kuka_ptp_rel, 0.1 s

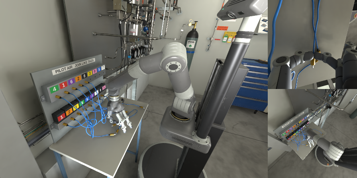R joints -74 35 -63 118 -111 -74 12, 443 220 767, -16 16 -98, -98 10 17, 0, tips 0 -9 157, 30 103 174, 0 13 159, -30 94 176. Torso joints 561. Camera 97 750 1353, 36 -82 -45, -90 -43 6

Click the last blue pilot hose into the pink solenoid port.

PTP_REL {A1 -1.55, A2 -1.63, A3 -3.02, A4 1.40, A5 -0.85, A6 -1.31, A7 0.66}
GRIP(0.3)
